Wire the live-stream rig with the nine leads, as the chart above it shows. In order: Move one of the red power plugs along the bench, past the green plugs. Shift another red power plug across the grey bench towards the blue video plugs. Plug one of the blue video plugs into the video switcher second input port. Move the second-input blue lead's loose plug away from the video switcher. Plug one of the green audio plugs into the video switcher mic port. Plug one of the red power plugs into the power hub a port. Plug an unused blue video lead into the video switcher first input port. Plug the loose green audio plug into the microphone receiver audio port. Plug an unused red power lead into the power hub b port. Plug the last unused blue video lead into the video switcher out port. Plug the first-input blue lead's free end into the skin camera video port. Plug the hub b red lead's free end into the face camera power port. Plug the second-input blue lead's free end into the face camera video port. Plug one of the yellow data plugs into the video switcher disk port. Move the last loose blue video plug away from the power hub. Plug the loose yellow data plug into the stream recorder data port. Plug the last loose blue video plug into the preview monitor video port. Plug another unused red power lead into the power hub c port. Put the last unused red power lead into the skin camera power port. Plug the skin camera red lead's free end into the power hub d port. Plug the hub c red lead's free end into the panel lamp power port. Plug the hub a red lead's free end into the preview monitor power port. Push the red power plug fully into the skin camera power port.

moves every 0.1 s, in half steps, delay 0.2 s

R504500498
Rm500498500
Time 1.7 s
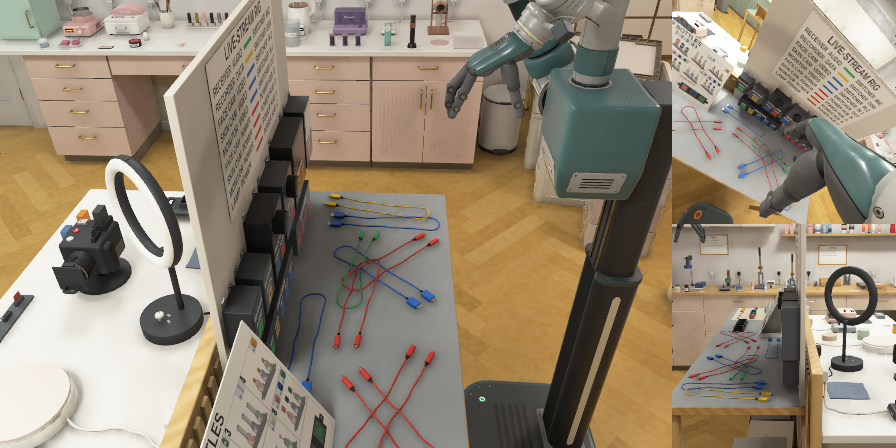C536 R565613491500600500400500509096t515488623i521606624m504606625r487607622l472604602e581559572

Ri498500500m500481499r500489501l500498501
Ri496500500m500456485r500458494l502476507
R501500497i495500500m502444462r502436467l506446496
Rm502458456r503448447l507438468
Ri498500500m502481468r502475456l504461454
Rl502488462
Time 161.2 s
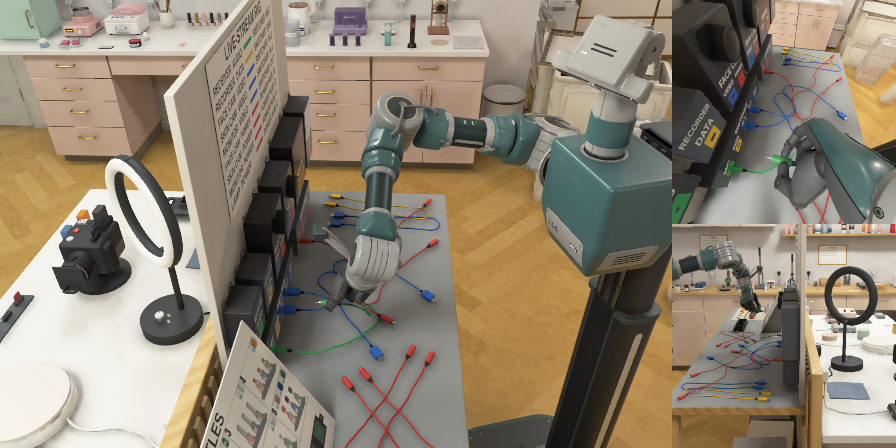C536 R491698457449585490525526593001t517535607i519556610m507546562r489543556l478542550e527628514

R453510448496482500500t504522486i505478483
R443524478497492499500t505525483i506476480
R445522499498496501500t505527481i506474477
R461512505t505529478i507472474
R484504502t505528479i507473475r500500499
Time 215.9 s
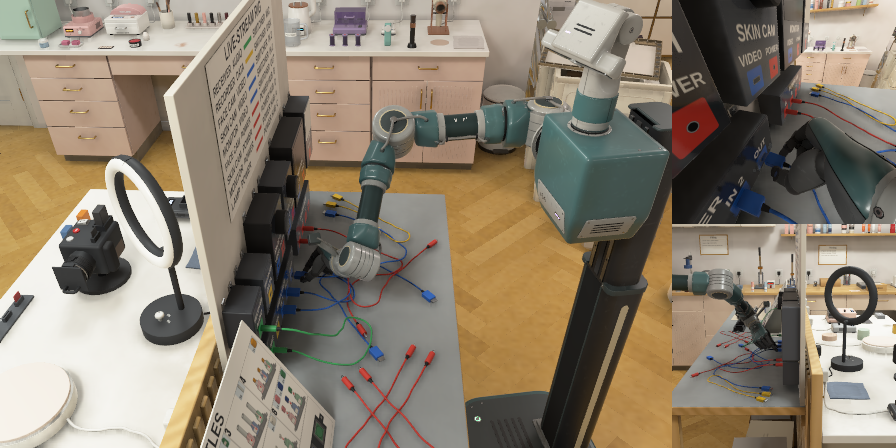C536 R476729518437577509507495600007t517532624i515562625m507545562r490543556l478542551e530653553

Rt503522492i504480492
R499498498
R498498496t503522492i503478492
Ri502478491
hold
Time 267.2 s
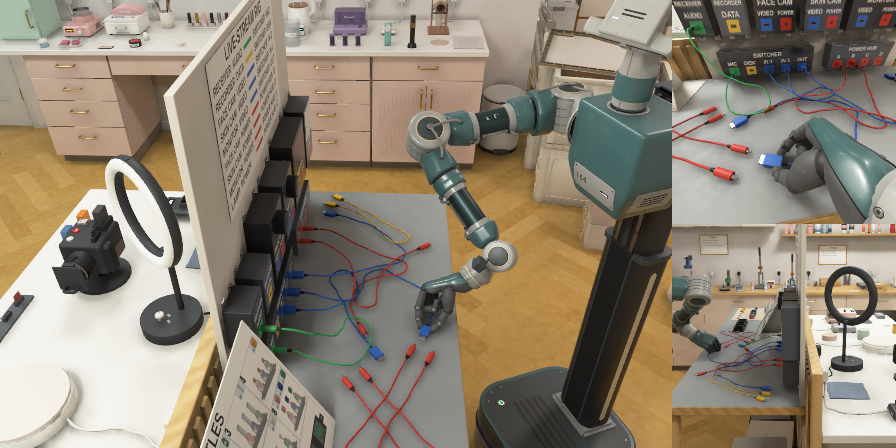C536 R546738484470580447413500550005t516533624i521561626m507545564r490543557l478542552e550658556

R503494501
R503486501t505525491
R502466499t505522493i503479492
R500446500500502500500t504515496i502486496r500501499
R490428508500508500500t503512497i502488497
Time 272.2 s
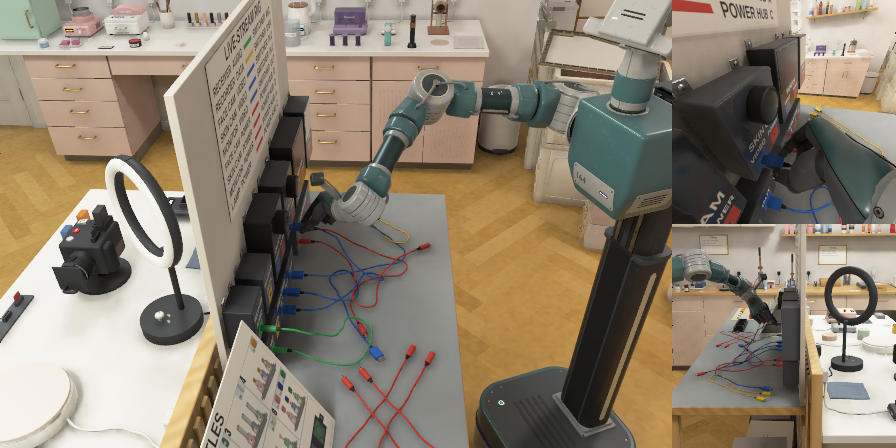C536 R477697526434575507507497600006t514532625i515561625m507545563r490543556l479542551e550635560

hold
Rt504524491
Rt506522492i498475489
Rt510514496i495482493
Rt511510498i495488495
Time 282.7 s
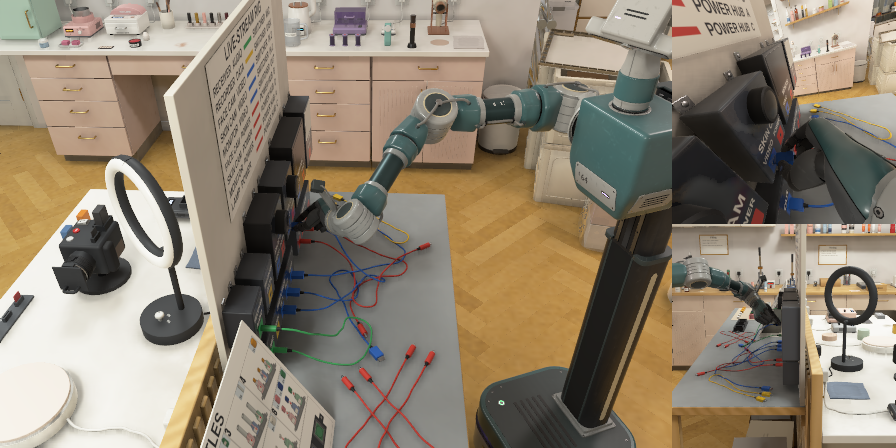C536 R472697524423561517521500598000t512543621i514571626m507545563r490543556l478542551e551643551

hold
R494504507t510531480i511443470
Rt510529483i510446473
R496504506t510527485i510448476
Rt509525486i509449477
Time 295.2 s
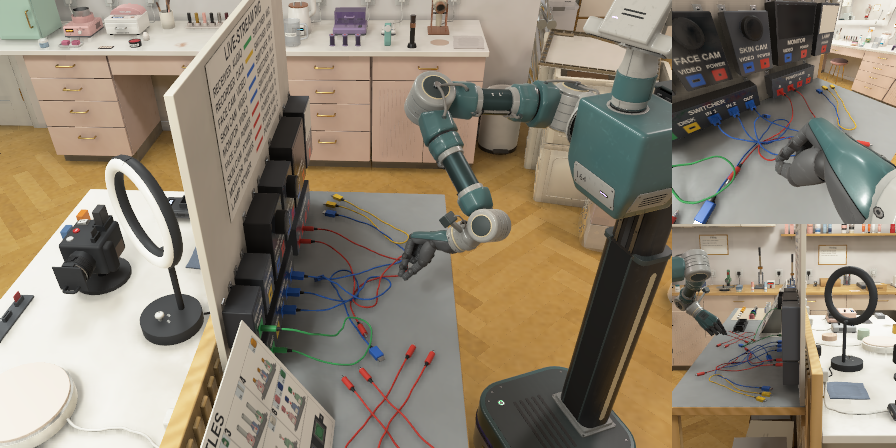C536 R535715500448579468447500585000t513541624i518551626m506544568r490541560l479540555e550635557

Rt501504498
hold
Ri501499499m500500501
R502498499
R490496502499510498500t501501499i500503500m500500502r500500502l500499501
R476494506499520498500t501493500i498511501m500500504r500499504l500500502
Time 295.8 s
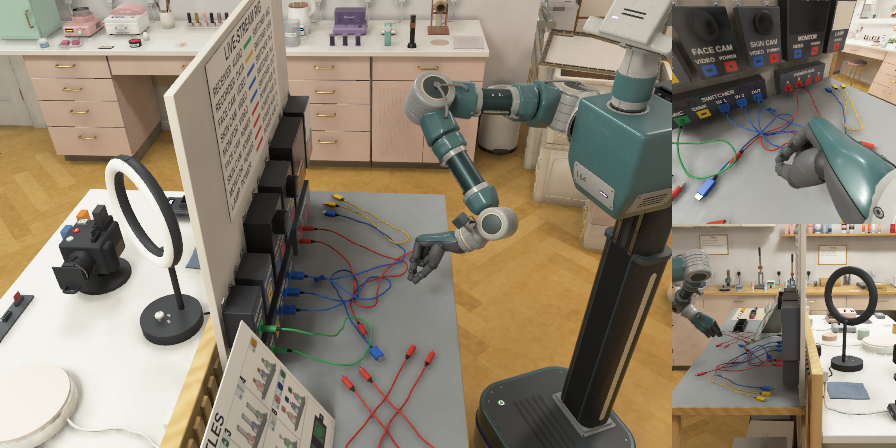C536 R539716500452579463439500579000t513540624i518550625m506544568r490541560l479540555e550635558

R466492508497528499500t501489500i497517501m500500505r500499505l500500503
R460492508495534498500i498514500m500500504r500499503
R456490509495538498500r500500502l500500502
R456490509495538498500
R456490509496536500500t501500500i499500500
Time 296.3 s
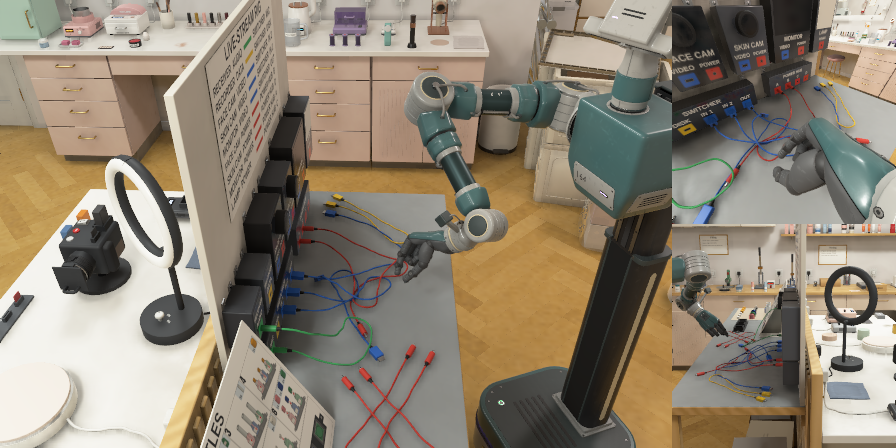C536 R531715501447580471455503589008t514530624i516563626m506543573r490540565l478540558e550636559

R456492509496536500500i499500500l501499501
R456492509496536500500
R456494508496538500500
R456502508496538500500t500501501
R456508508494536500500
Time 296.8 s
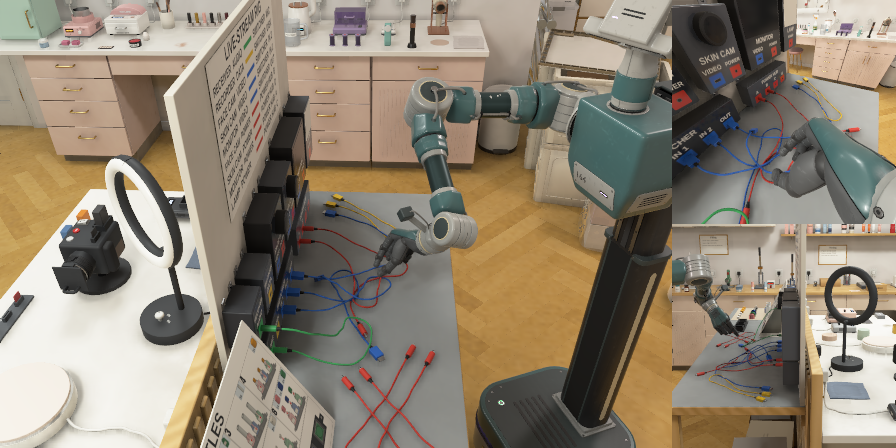C536 R520713505441579485485507599011t515529624i515565626m506544574r490540566l479539559e550639558

R456510508494536502500
R456514509494536502500t500501500
R456514509494536502500
R456512509494536502500
R456512508496536502500
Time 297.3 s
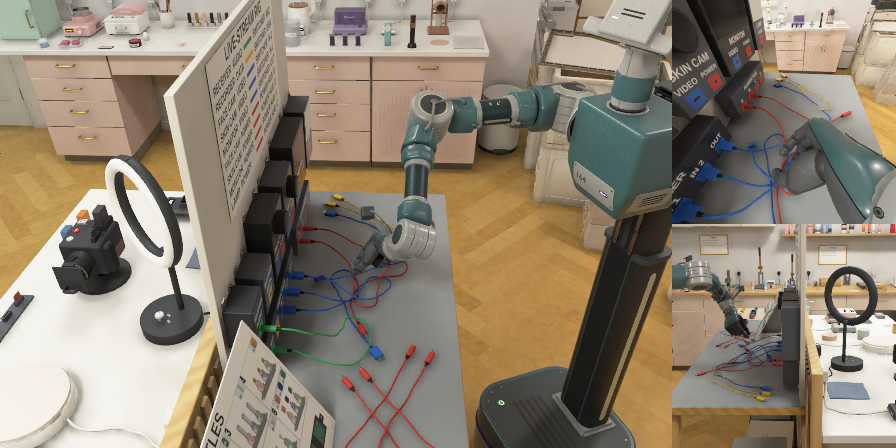C536 R506715508439579504522513597010t515530625i515565626m506544574r490540566l479539560e550645552

R456516509497536503500
R464532508497528503500
R475548508497520503500
R487550505
R495542504
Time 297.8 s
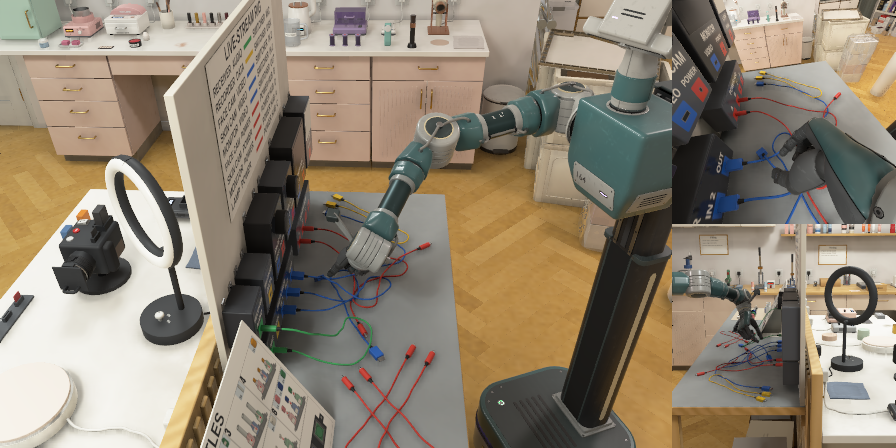C536 R493720511442579520551517584009t515530625i515565626m506544574r490540566l479539560e553654542

R501524502
hold
R504498498500500500500
hold
hold
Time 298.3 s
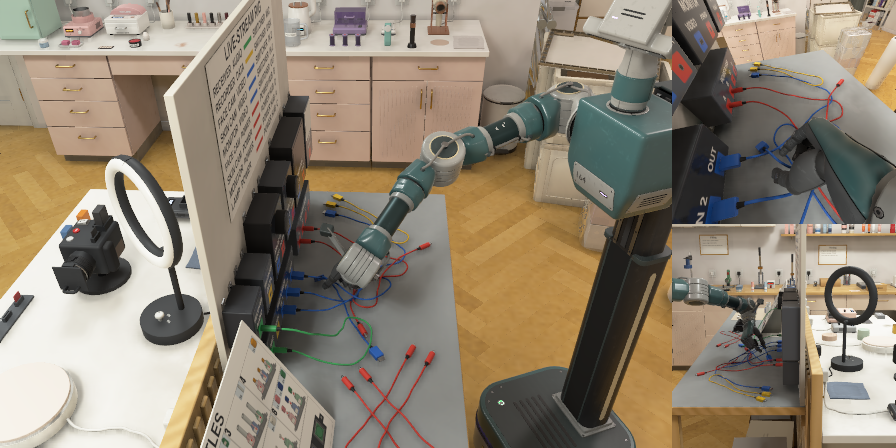C536 R491729512442578522554518582009t515530625i515565626m506544574r490540566l479539560e556662537

Rt500503500i500497500
Rt500505500i500495500
Rt500505500
Rt500505500i501495500
Rt500505500i501495500
Rt500505500i501495500
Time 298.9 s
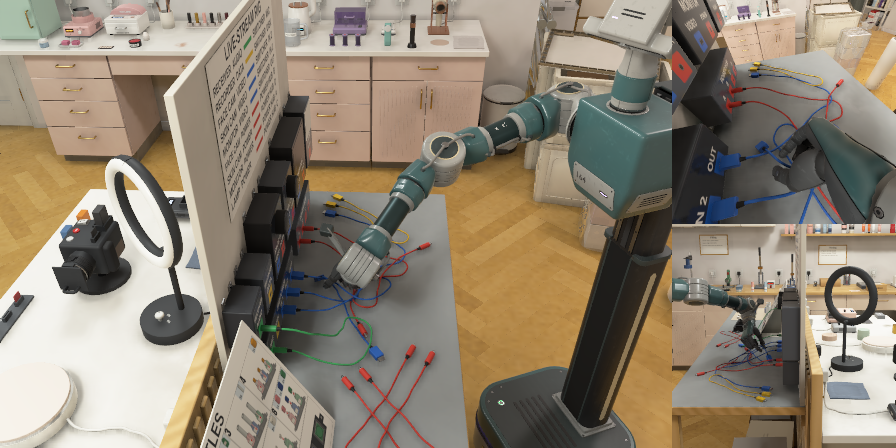C536 R491729512442578522555518582003t515534625i515561626m506544574r490540566l479539560e556662537

Rt500505500i500495500
Rt500505500i500495500
Rt500506500i501494499
Ri501493498
Rt500505499i500497499
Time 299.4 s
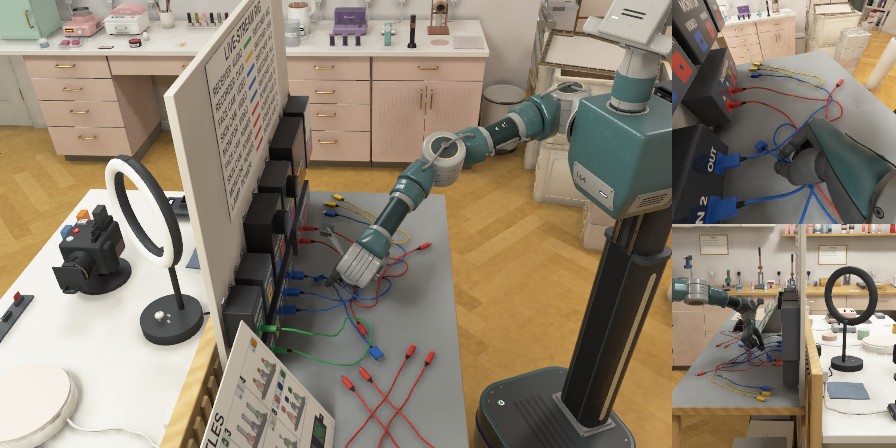C536 R491729512442578522555518582000t515540625i516555626m506543574r490540566l479539560e556662537

Rt501506498i501493498r500500499
Rt501511496i502489496m500500497r500500497l500500498
Rt501513495i502486495
Rm500500497r500500497l501500497
Rm500500497r500500497
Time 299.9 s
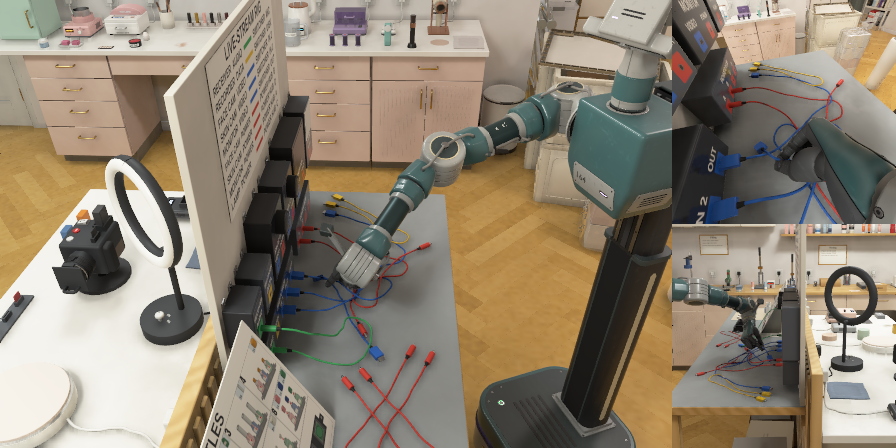C536 R491729512442578522555518582000t515542625i517552626m506544573r490540564l479539559e556662537

Rm500500497l501500497
Rm500500497r500500497
R504494500m500500497r500500497l500500498
R508476499502494499500m500500497l500500498
R509456496504488498500m500500497r499501497l500500498
R511446495506486498500m500500497l500501498
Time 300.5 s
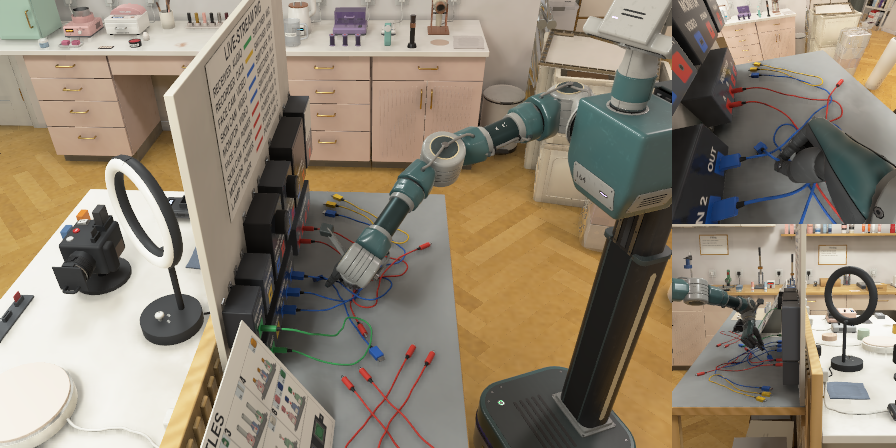C536 R491729512442578522555518582000t515541625i517551625m506544567r491540560l479539554e556662537

R512448497507488495500m500501498
R510468498m500501498r500501499l500501499
R506488498502498499500r500502499l500501499
hold
Rl500501499
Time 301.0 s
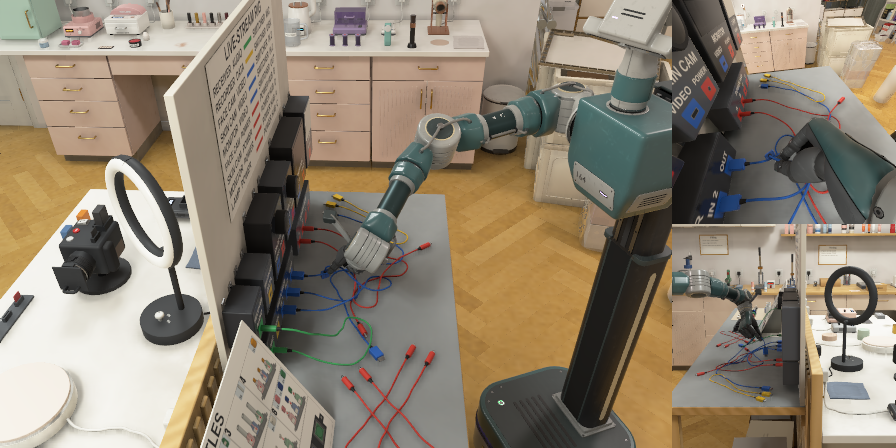C536 R493718511442579519547513587000t515541625i517551625m506544563r490541557l479540552e553653542

Rr500501499
hold
R506488498500496500500
R507464497502490499500
R514444496506482498500
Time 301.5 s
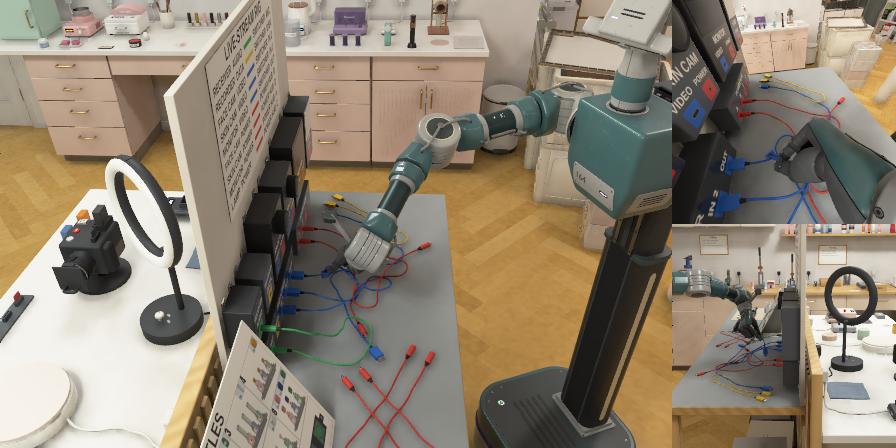C536 R493718511442579520547513588000t515541625i517551625m506545563r490543556l478542551e553653542

R521434493507474497500
R531442491507470497500
R541466489508466499500
R550488486506464500500
R556500483506464500500
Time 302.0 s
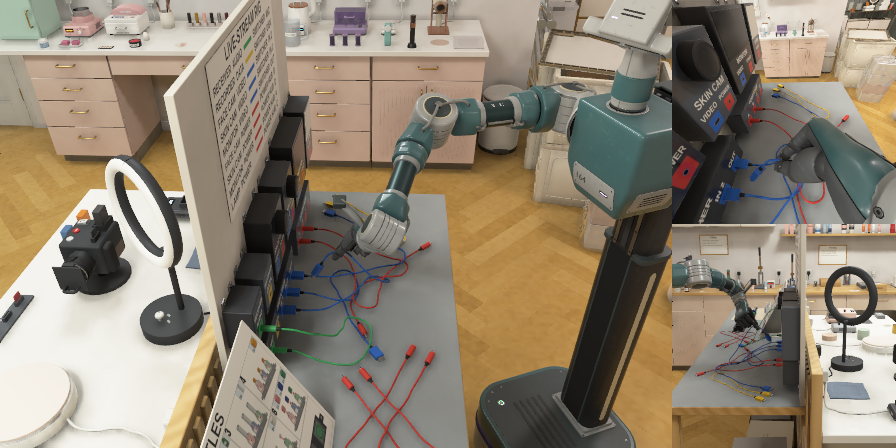C536 R496707510441579513533509594000t515541625i517551625m506545563r490543556l478542551e551642548

R556502483506466500500
R557502485506466500500
R555504486504466500500
R552508485504464498500e498498516
R550512484502464499500
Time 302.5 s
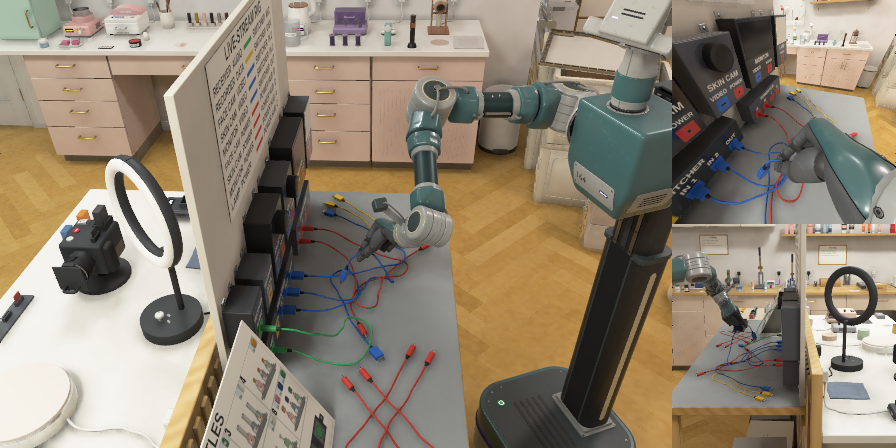C536 R509704506439579498501503600000t515541625i517551625m506545563r490543556l478542551e551636555

R547516483502464499500
R544520482500464500500
R542520482500464500500
R541520483500466500500
R537518485500470500500
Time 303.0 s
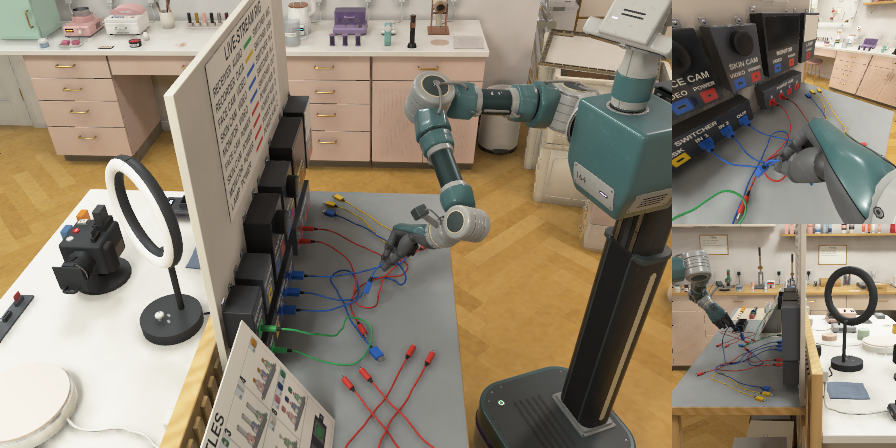C536 R523708501444580478465500594000t515541625i517551625m506545563r490543556l478542551e550635558

R531516487500474500500
R526512489500478500500
R518508492500484500500
hold
R504500498
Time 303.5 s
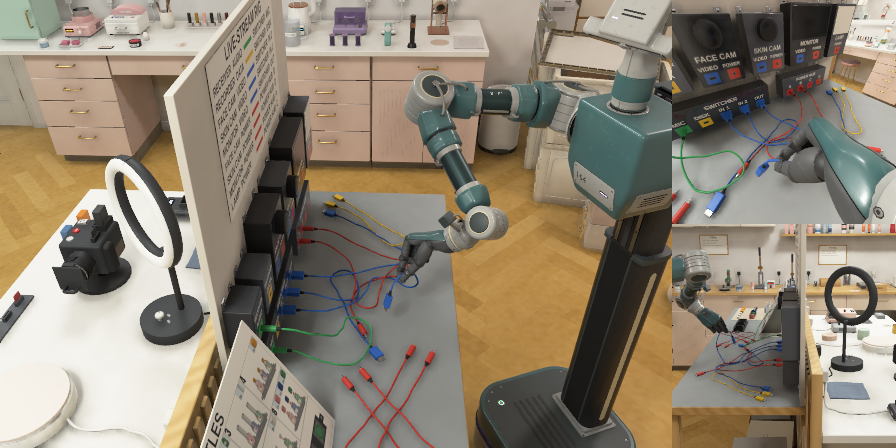C536 R532713497451580464441500581000t515541625i517551625m506545563r490543556l478542551e550635559

hold
hold
hold
hold
R501500497
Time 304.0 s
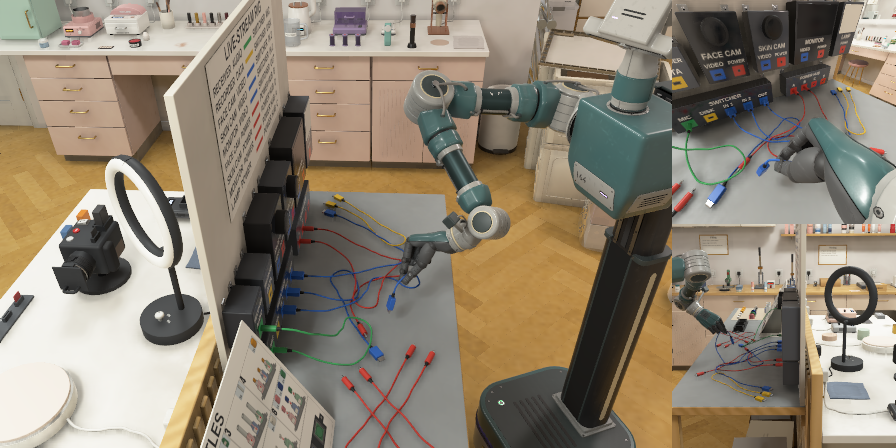C536 R533714496452580463439500579000t515541625i517551625m506545563r490543556l478542551e550635559

hold
hold
hold
R513520501500504500500
R525544503500510500500
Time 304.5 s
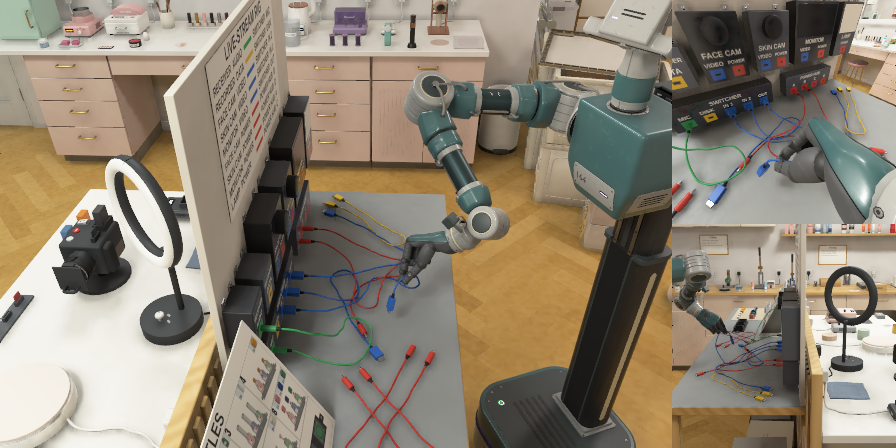C536 R533714496452580463439500579000t515541625i517551625m506545563r490543556l478542551e550636559

R537564506501514502500
R548570511501514502500
R552568515500514500500
R549560514500512500500
R540550512
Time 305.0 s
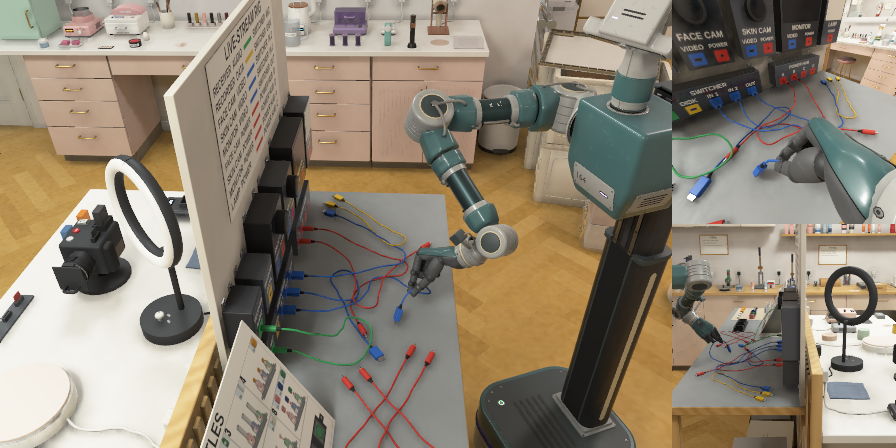C536 R540726498449579467446500584000t515541625i517551625m506545563r490543556l478542551e550646553

R527538508500502500500
R515522505
hold
hold
hold
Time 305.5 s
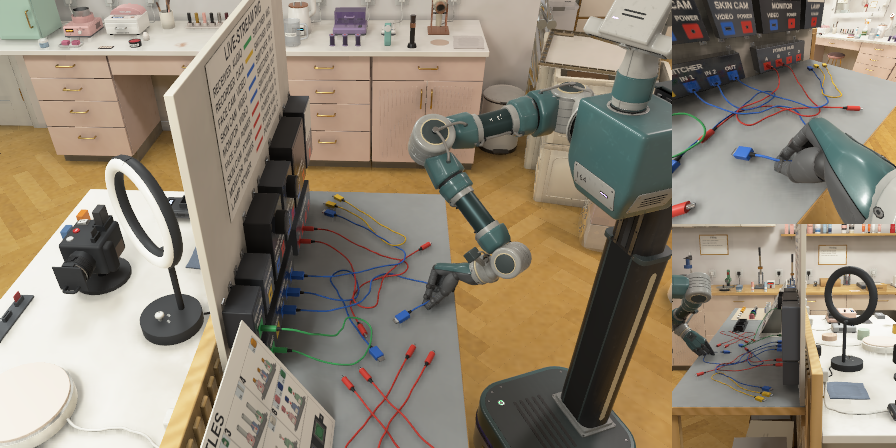C536 R548738501447579470451500587000t515541625i517551625m506545563r490543556l478542551e551657549

Rt501512495i502489496m500500501r499500501l500500501
Rt501503498i501498499m500499505r500498503l501499503
Rt500493499i499508500m500501507r500498506l501498507
Rt500490500i498512500m500499510r500498509l500498504
Rt500490500i498512500
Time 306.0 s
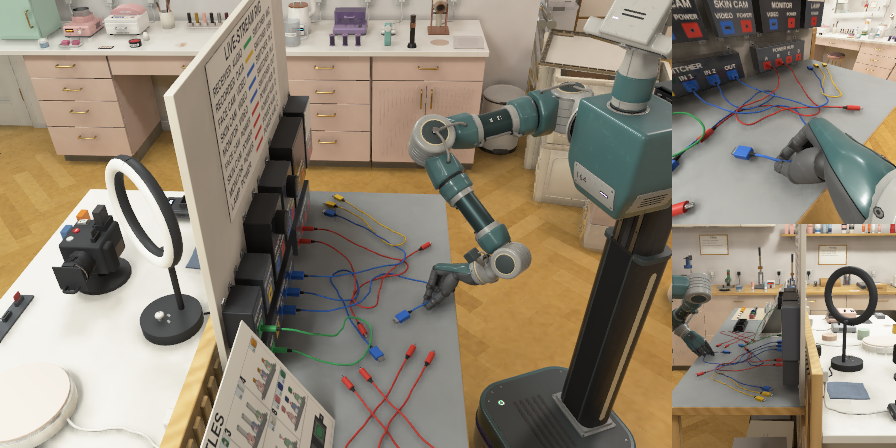C536 R548738501447580470451500587000t515541625i517551625m506544564r490542557l478541552e551657549

Rt500494500i499507500m500500502l500500502
Rm500500501
Rr500500501
Rl501500502
hold
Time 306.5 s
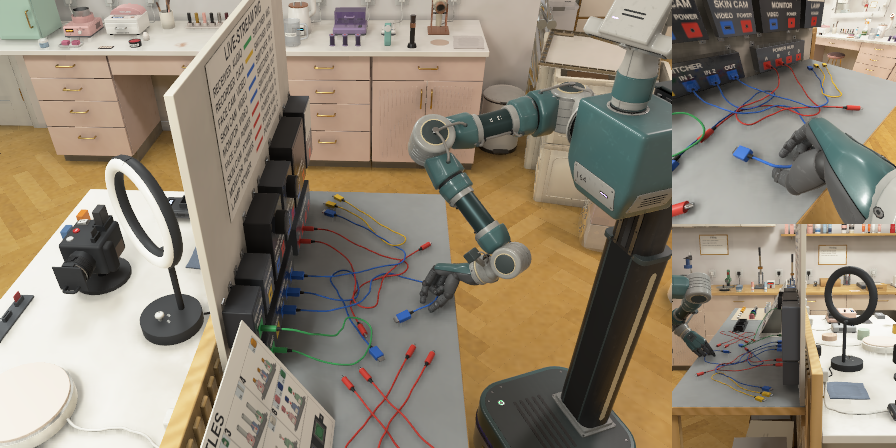C536 R548738501447580470451500587008t515531624i515563625m507544573r490540566l478539557e551657549

R501498497
R498496496
R493494494
R488494492
R485494491
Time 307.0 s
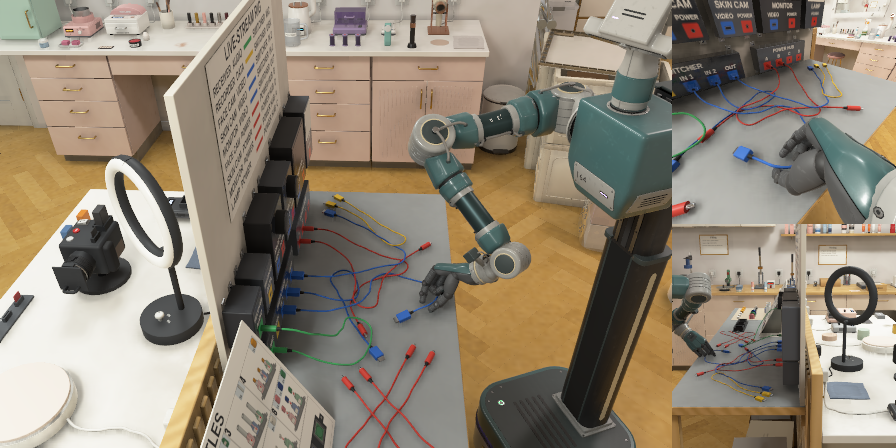C536 R548737501447580470451500587008t515530624i515563625m507544574r490540566l479539559e551656549

R485494491
R490496491
hold
hold
hold
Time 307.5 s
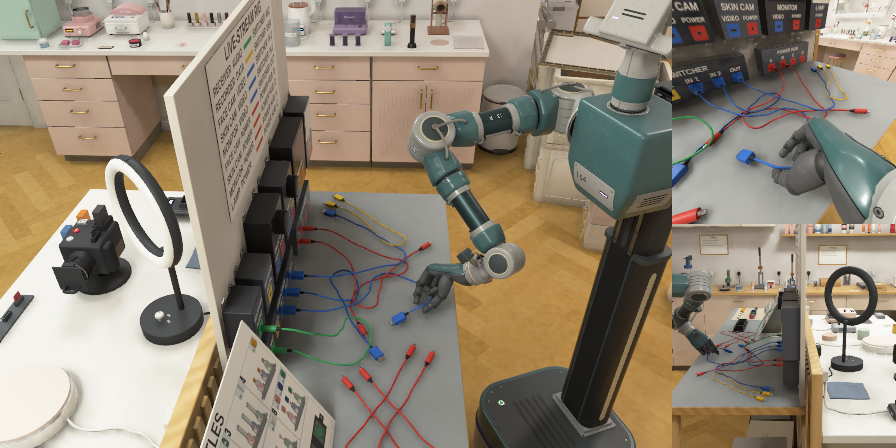C536 R544736499447580470451500587008t515530624i515563625m507544574r490540566l479539559e551655549

R502502490500504500500t500497500i500504500
R501504482500508500500t500495500i500506500
R502504478500512500500
R502504478501512502500
R502504480500510500500
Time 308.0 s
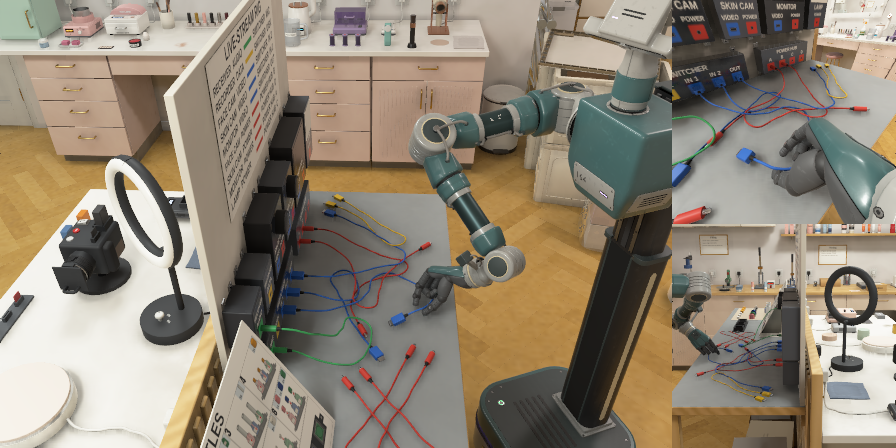C536 R544737498447580471452500588010t515529624i515564625m507544574r490540566l479539559e552656547

R502502484500506500500
hold
hold
hold
hold
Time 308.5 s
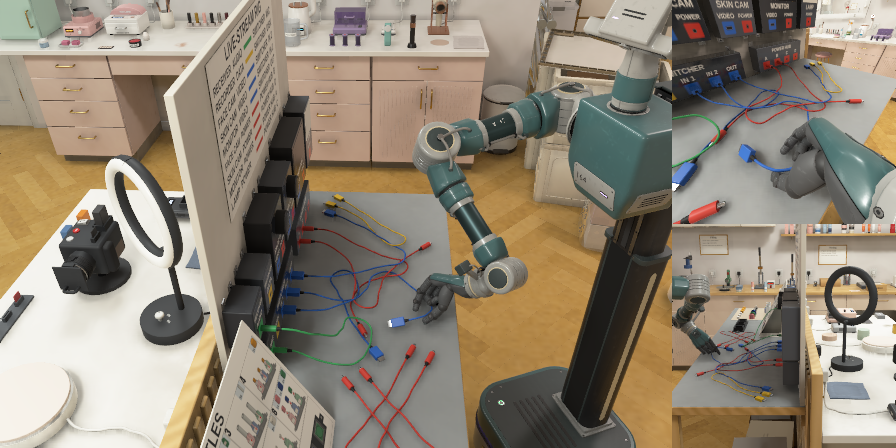C536 R544738493445580476460500592015t515526624i515569625m507544574r490540566l479539559e553658543

hold
R499500507t500495500i499505500
R496500512t500489500i499510500
R495500515t501484500i500515500
R496500512t500482500i500517500
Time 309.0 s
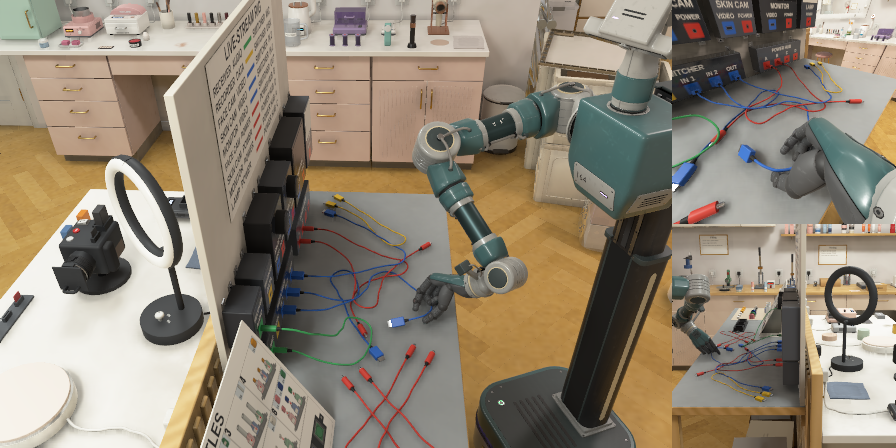C536 R544738493445580475460500591015t515526624i515569625m507544574r490540566l479539559e553658543

R498500512t500487500
R498500510
R498500510
R498500510
R498500510
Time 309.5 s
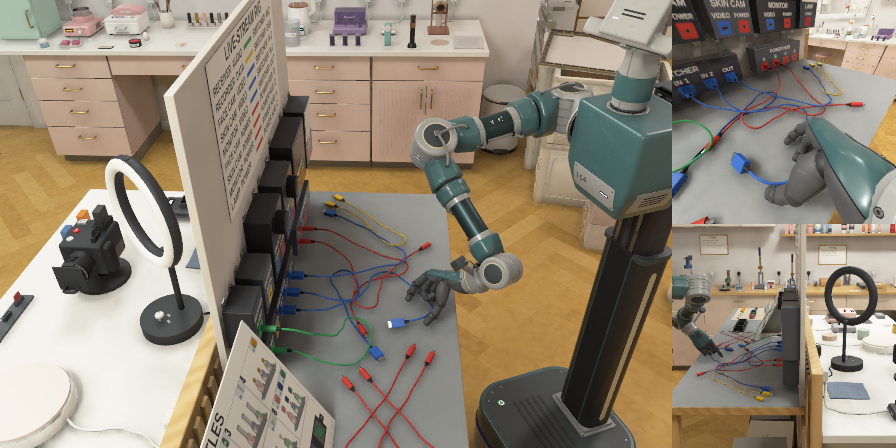C536 R542738497445580475460500592047t515504624i515589625m506544574r490540566l479539559e552658546

R499500507
R499500507
R499500507
R500500504
R501500502
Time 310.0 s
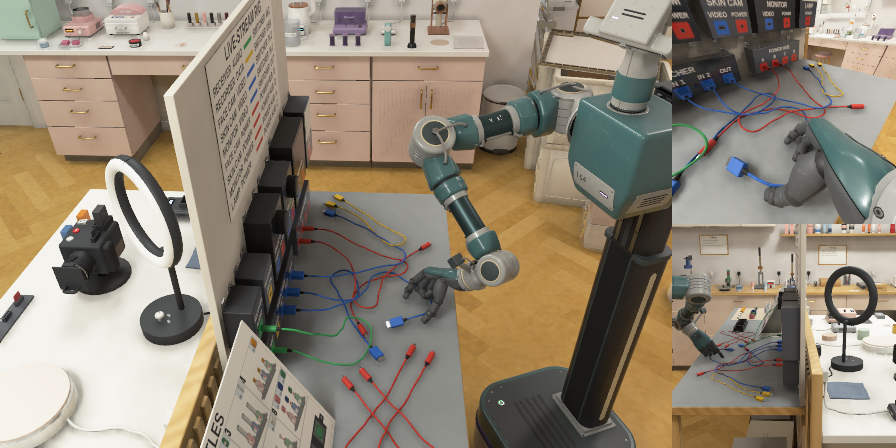C536 R541738500445580475460500591049t515503624i515590625m506544574r490540566l479539559e552657549

hold
hold
R502500499
R506500493t500505500i500495500
R519498479t500510500i500490500
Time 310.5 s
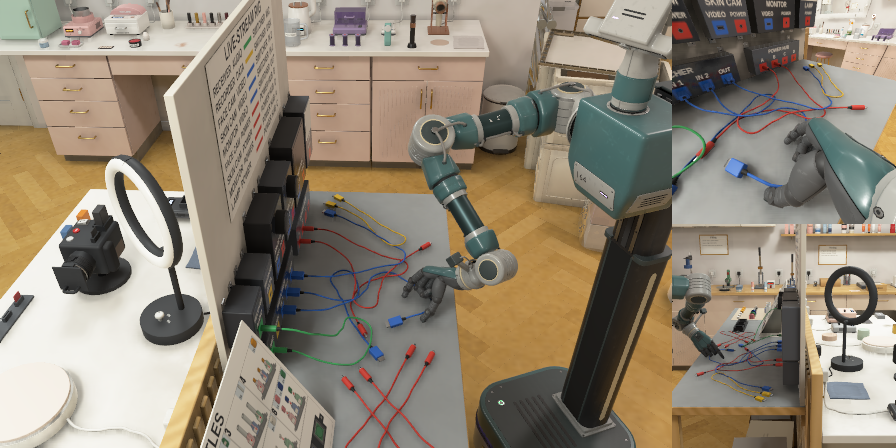C536 R540738500445580475460500591049t515503624i515590625m506544574r490540566l479539559e551657549

R530496464t500512500i500488500
R529488460t500511500i500488500
R518476464500502500500t500510500i500488500
R507456469500506500500t500509500i500495500
R496446476500512500500t500508500i500495500
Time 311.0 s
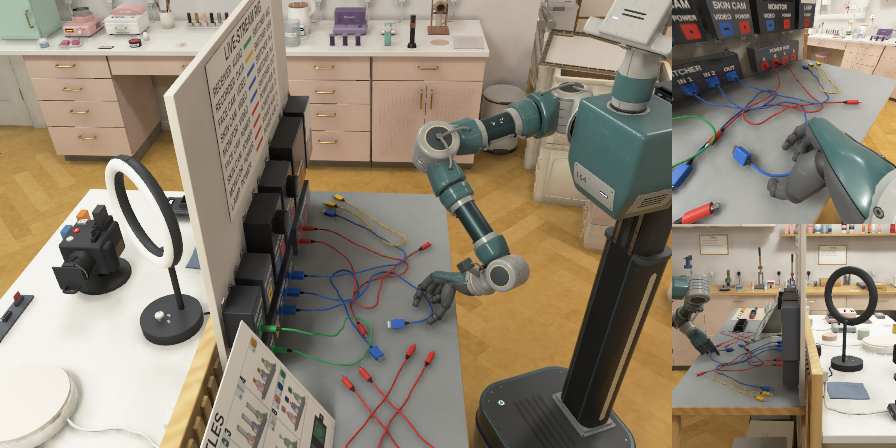C536 R545737494445580476460500592029t515516624i515576625m506544574r490540566l479539559e553658544

R487454484500520500500t500501500i500496500r500500499
R482472492500524500500t500499500i500499500r500500499
R483482496500522500500t500500499i500499500r500501500e504486488
R490486496500514500500t501506499i501495499m500500499r500500499e504482488
R497492497500506500500t500503500i500499500m499500500r500500501e504490488
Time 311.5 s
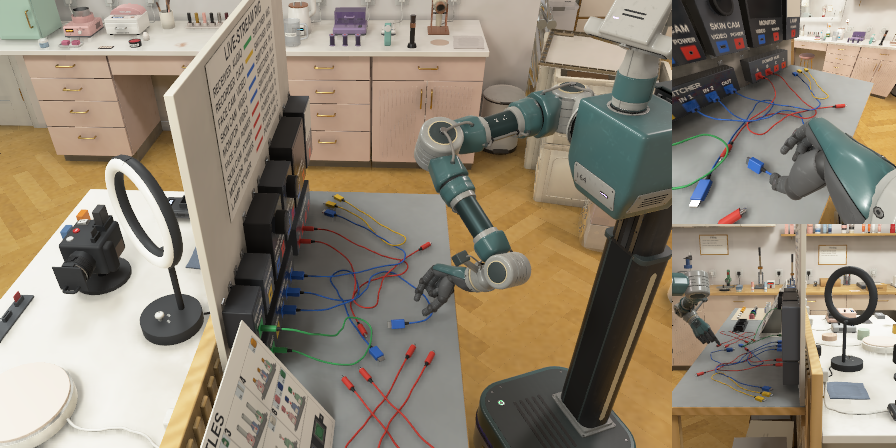C536 R543727489442580483472500596019t515522624i515569625m507544574r490540566l479539559e554655540

Rt500503500i500496499r500500499e500498500
Rt499498501i499502501m500500501r500500501
Rt500499500i500501500
hold
hold
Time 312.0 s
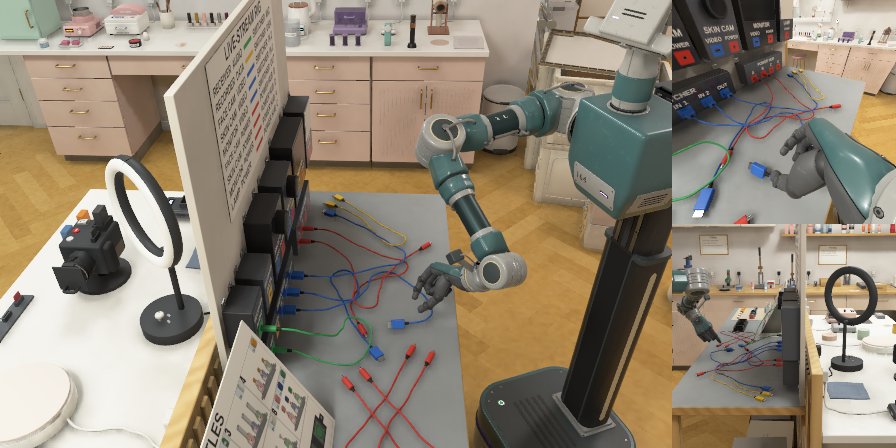C536 R541725489441580487479500598015t515525624i515568625m506543574r490540566l479539559e554652538

R497502493508504503500t500504500i500496500e506522489
R490508487517506504500i500497500r500500499e512538478
R485514480525508503500t500501500i500499500e522538458
R484516478528508504500t500501500i500499500e530522442
R484516476528510506500t500505499i500495499m500500499r500500499l500500499e539510432
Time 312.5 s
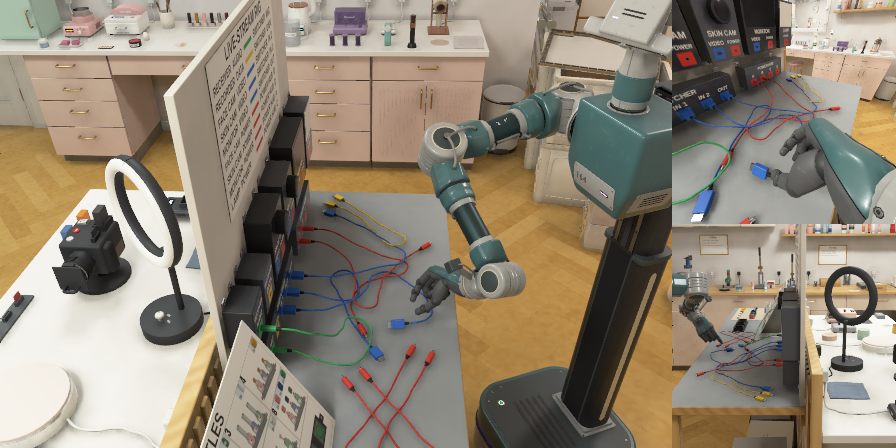C536 R539727488440580495482492598011t515528624i516565625m506543574r490540566l479539559e556656536

R484514478528510506500t500501500i499500500m499500500r500500501l500499500e544508430
R486516482525508503500t500504499i500496499m500500499r500500499l500500499e544518434
R488520486519506503500t500499501i500501501m500500501r500500501l500500501e540524451
R492524492512502502500t500502500i500497500m501500500r500500499e528528473
R499526498t501506499i501494499m500500498r500501498l500500498e515530489
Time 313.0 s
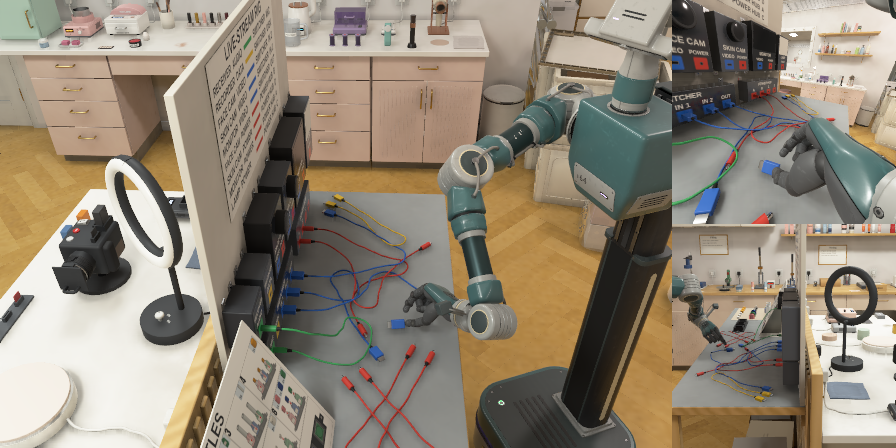C536 R534731483438576520491468594007t515531624i515563625m506543574r490540566l479539559e566661519

R502518504500500500500t500499500i500501500m499500500r500500501l501500500e504522500
R502508506m499500501r500500501
R500506506i499505501l500500501
R500504506
R500502506i499501500
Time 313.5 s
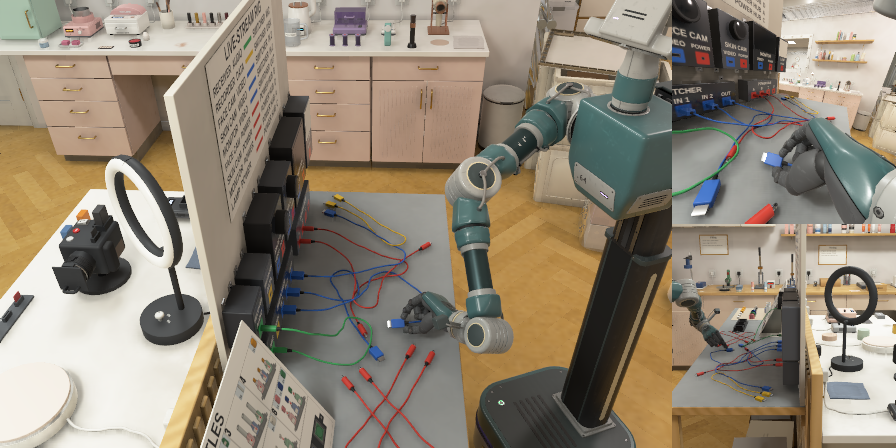C536 R534735483438575523491465593008t515531624i516564625m506543574r490540566l479539559e570666516

R503502507i499500500
hold
hold
hold
R499500503500506500500t500501500i500497499
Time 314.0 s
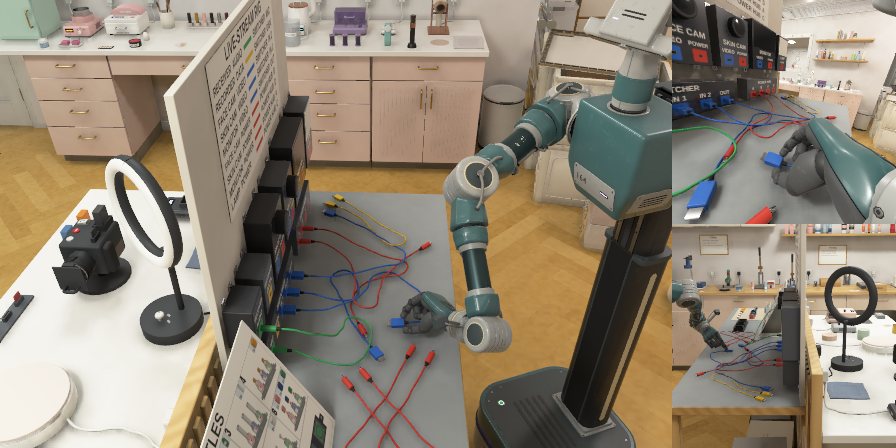C536 R534736484438575522491465593009t515530624i515565626m506544575r490540566l478539559e569666517

R498502505500510500500t500506499i501492498m500500498r500500498l501500499
R499502507496510502500t500501500i500498500m501500500r499500500l501500500
R499502509492510501500t500504499i500496499m500500499r500500499l500500499
R500502511483506501500t500498501i500503501m500500501r500500501l500500501
R500502511476504499500e470498538
